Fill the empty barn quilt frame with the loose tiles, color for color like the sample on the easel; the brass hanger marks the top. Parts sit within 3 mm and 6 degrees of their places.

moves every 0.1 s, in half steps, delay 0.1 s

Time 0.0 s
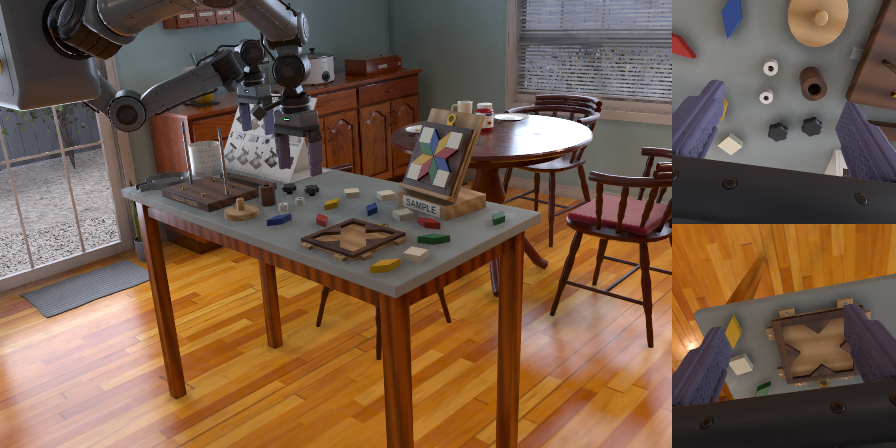C520 R475591596500600500430500572094e454490534 L439590705500600500430500571094e357566685

hold
R500494500 L500494500
R500480500e500482500 L500480500e500482500
R500468500e501464502 L500466500e500464500
R501464502e501460502 L503464501e499460498
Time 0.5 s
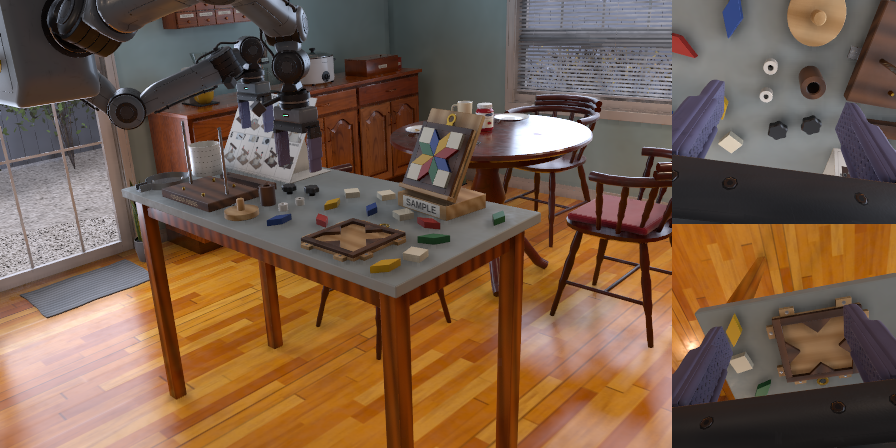C520 R475589596500600500430500572094e454488533 L439588705500600500430500571094e357564685

R500474500e501472502 L500476500e499472498
Re500488500
hold
hold
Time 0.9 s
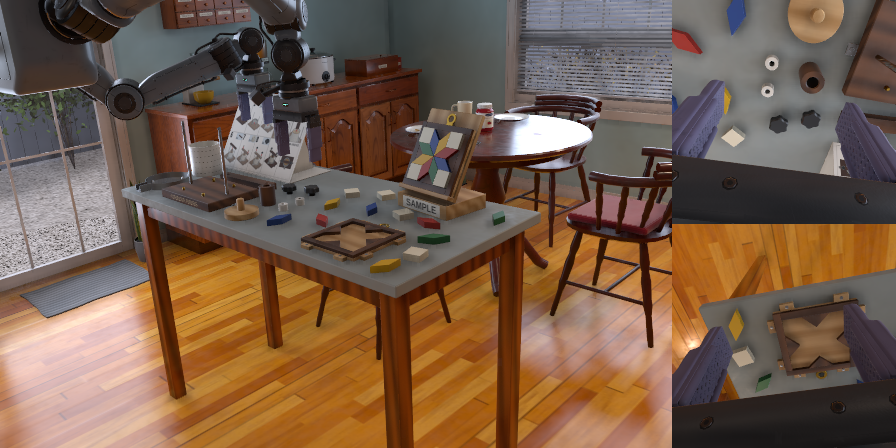C520 R475584596500600500430500572094e454482534 L439583705500600500430500572094e357558684

hold
hold
B500499499
B502492492
B505479479
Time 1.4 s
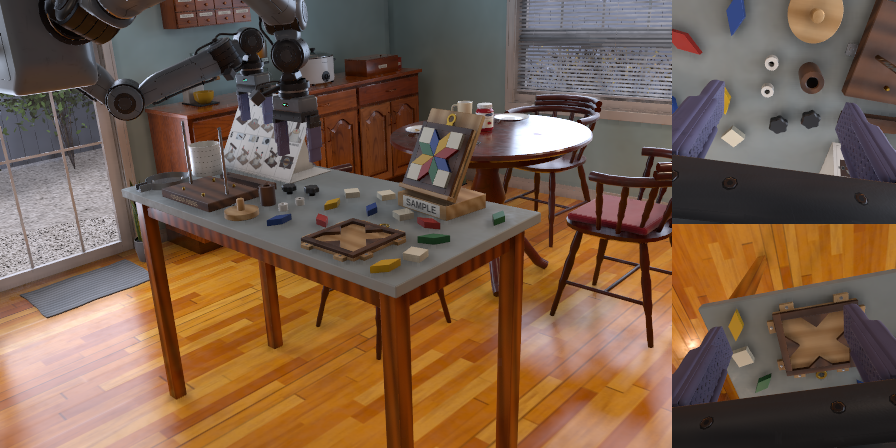C520 R475584596500600500430500572094e454482533 L439583705500600500430500572094e357558684

B508465466
B510454456
B511447449
B511443444
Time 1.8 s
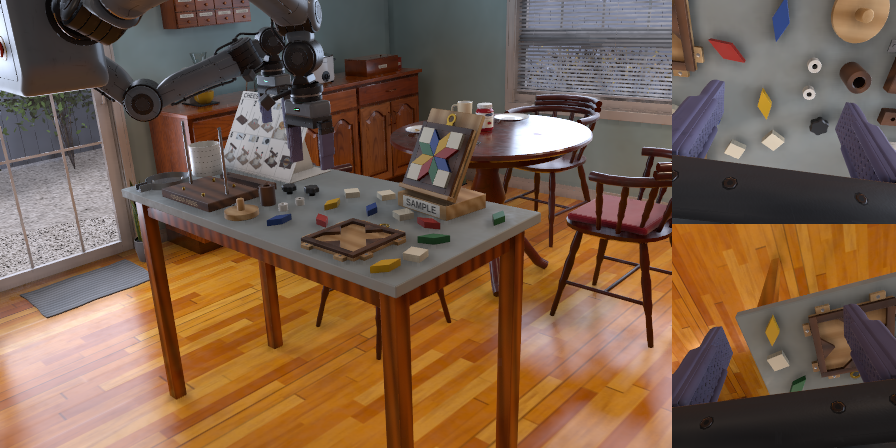C520 R483584579500600500436500577094e458482515 L455583691500600500436500577094e375558674

B511442443
R499500498 B510446447
B509453454
B508463464
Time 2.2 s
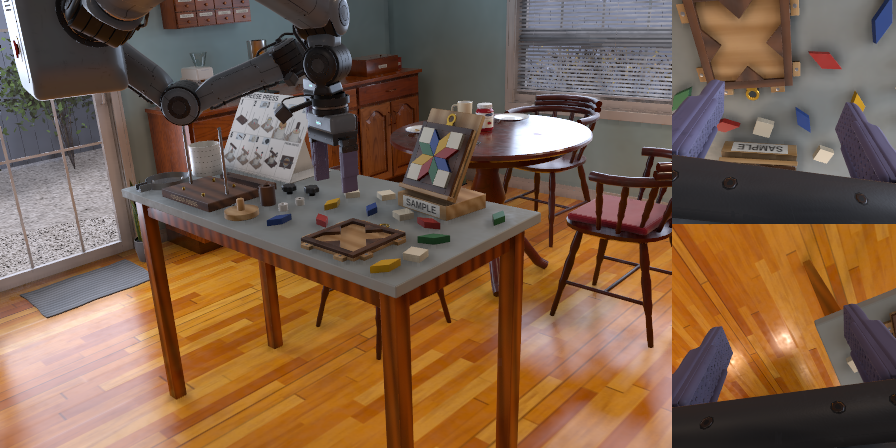C520 R496584539500600500450500587094e459482479 L487583653500600500450500586094e405558651

B506475475
B503489488
B503494493
B509487485
